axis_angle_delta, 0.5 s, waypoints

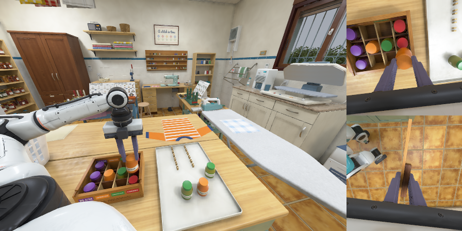R 339 -300 296, 0 0 -100, 73 -69 0, 19. L 264 456 178, 0 -1 -100, 84 -55 1, 38. Base. Head 46 25. Camera 135 66 540, 63 65 -42, 72 -70 0

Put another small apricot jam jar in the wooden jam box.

right position: 0.0 0.0 0.0; rotation: -0.73 -0.57 0.39 0.1; gripper: 0.0
left position: -5.0 13.6 -1.0; rotation: 0.99 0.13 0.06 0.5; gripper: 0.0
base: 0.0 0.0 0.0
head: -0.1 0.1
